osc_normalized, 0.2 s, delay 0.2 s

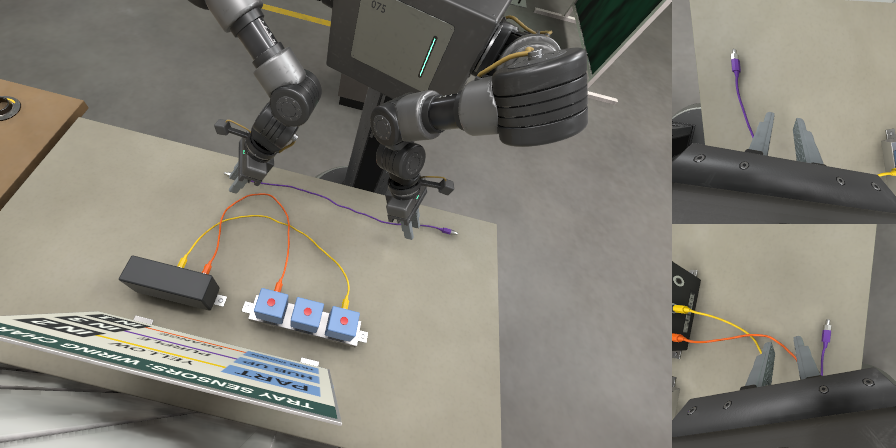R 537 -177 77, 35 -37 -86, -79 -61 -6, 28. L 407 241 78, 6 47 -88, 100 -2 6, 28. Base. Camera 854 190 759, -46 -14 -88, -50 86 13

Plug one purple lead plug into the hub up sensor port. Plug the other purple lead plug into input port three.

[-0.111, -0.031, -0.026, -0.026, 0.017, -0.160, 0.49, -0.160, 0.110, -0.032, 0.020, 0.033, 0.172, 0.49, 0.000, 0.000, 0.000]
